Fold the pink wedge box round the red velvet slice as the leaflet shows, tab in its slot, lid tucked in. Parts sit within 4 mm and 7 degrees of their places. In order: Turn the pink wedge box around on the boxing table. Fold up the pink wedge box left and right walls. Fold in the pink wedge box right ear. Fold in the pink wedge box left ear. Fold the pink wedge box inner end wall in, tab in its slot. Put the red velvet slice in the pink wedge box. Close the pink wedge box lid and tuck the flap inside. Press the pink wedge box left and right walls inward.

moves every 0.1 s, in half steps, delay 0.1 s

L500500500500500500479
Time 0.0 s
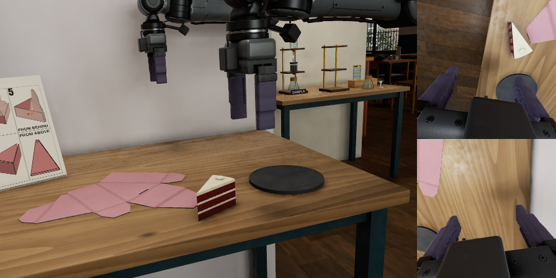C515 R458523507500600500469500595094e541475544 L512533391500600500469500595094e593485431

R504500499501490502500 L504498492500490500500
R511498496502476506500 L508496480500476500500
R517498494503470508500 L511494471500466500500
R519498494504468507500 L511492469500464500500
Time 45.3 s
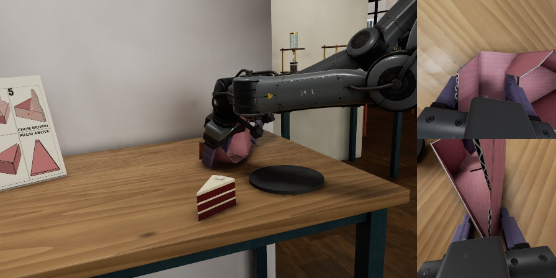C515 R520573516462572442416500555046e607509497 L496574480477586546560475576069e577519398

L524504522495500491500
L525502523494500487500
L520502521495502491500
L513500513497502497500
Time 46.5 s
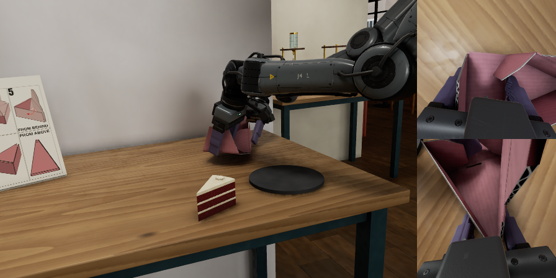C515 R521574517463574443416500554047e607509499 L501568486472593525553493584071e574516402

R495508485503500497505 L525464536506504498500
R497508484504500499505 L527466537514510491500
R498506486502500499500 L525470532522512484500
R500504494504500499505 L514470518525512486500
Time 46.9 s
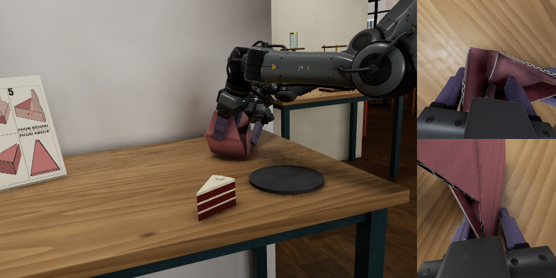C515 R520575516464576446416500555045e607509498 L505561492475592530555489582067e574515405

L496452495517508494500
L475434468509502501500
L458444444506500506500
L450468426504500507503
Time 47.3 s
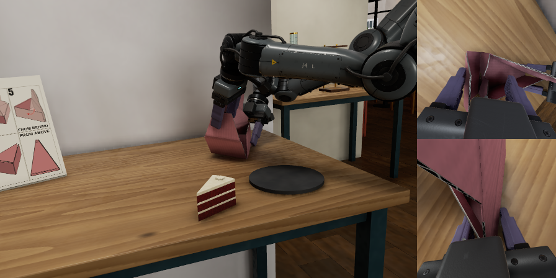C515 R520575516465577447416499555045e608510497 L502549489479589541559478578067e579516409

L449486416504500507500
L446492414505500509500
L448498412505500509500
L452498419504500507500
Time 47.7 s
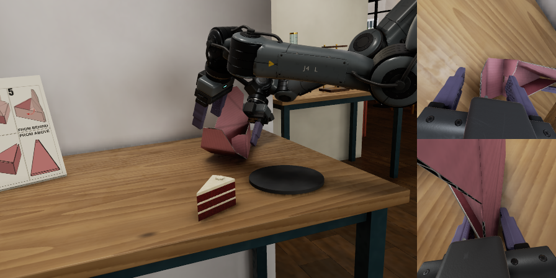C515 R520575516465577446416500555045e608510497 L491546471474586544560478577070e580518406

L471498451
L491500484501500502500
hold
hold
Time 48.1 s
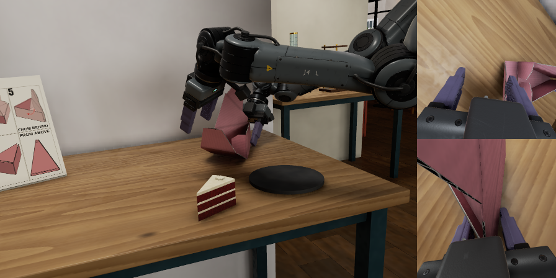C515 R520575516465577446416500555045e608510497 L485546462471584546561479576070e580518405

L502532493493496492460
L506564487489492485460
L508576497487494485460
L508572512487496485500
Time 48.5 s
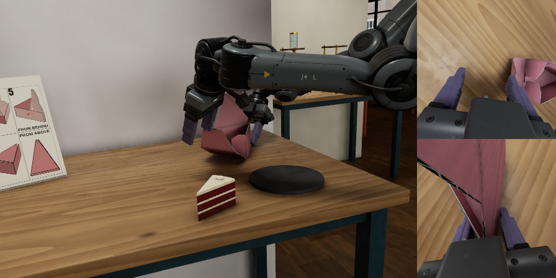C515 R520575516465577446416500555045e608510497 L486553461475587542557479579070e578519402

L512552530489498487500
L521528546492500488467
L528512554492500490500
L526500554495500491500
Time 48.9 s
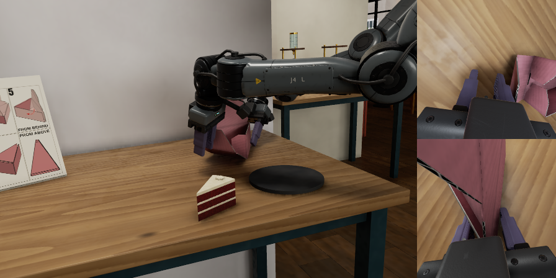C515 R520575516465577446416500555045e608510497 L490565468485593533554480582030e574516402

L525490549497500492500
L522482541501502496500
L523478539509504495500
R500502500500500500500 L524478541514504491500
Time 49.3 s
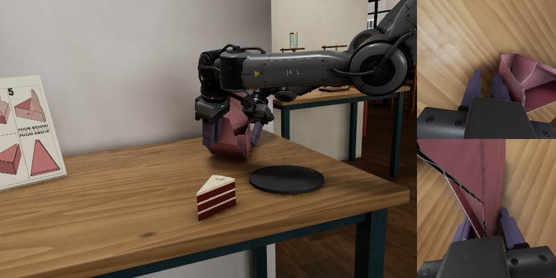C515 R520575516465577446416500555045e608510497 L494562478489594532553478582021e573513408

L525484542516504491500
L525490542514506491500
L524494541513504494500
L521494537509502495500
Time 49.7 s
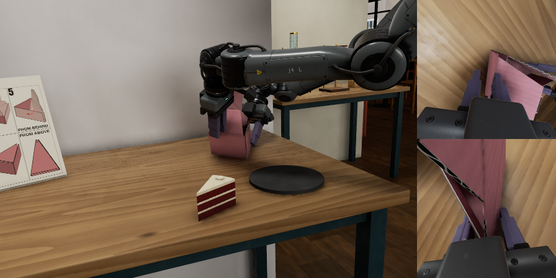C515 R520575516465577446416500555045e608510497 L500558487497590543554466577021e575511414

L513496521505502496500
hold
hold
L501500502
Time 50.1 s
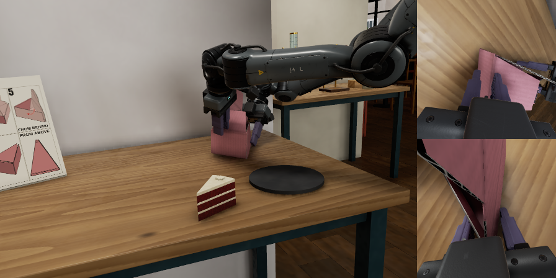C515 R520575516465577446416500555045e608510497 L502558491499589545554462575021e576510417

R499502498500500500510 L501500502500500500505
R499502498500500500503 L501502504
L503504508
L504506511
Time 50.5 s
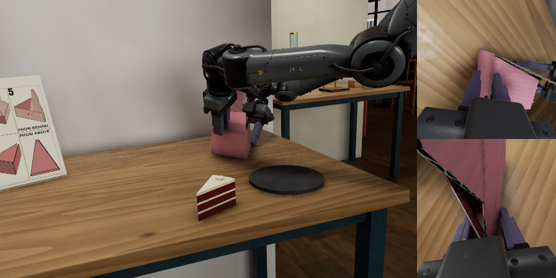C515 R520575516465577446416500555045e608510497 L502558491499589545554462575025e576510417

L505510515499502503500
R499500498 L513510513491500505500
L523512511484496509500
L525520511478494511500
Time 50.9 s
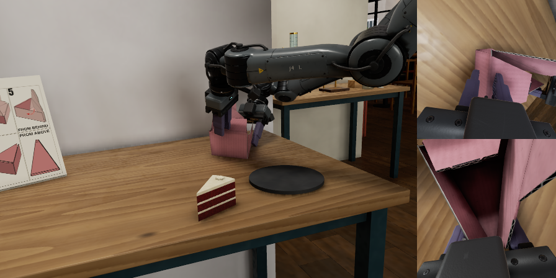C515 R520576516465577446416500555051e608510497 L503559494496591542555467577025e575510417

R499500496500500500496 L521526506475494513500
R499500498 L508520499484494509500
L501508497495498504500
hold
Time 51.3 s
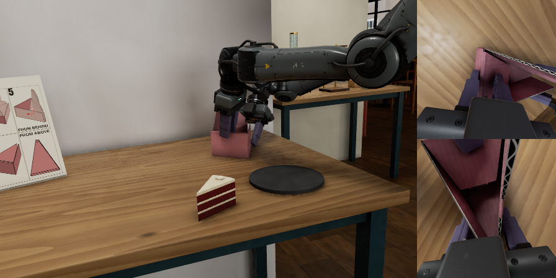C515 R520576516465577446416500555048e608510497 L506562495487595529554482582026e575511414

L501504497
R500500500500500500495 L501506497496498501500
L504518499487494506500
R500500500500500500495 L504530499479490513497
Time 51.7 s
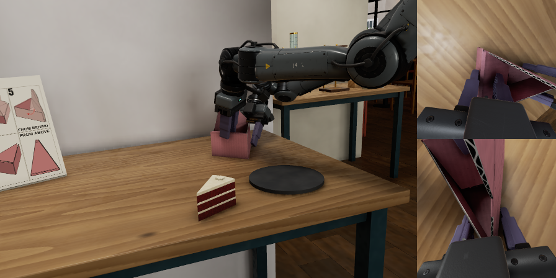C515 R520576516465577446416500555046e608510497 L506563495486595527553484583027e575511414

L495534504490492522500
L485532507508496529509
L482530510517498532500
L480526511518500530500
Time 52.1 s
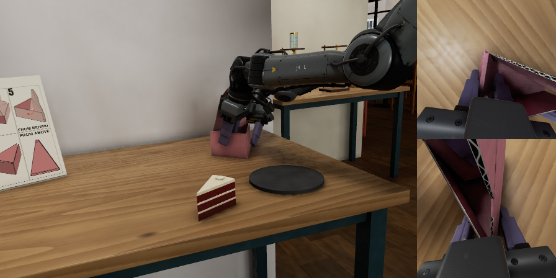C515 R520576516465577447416500555046e608510497 L504569496468592523550496586025e572512410

L489516510513502519500
R499500498500500500505
L499502503501500502500
hold
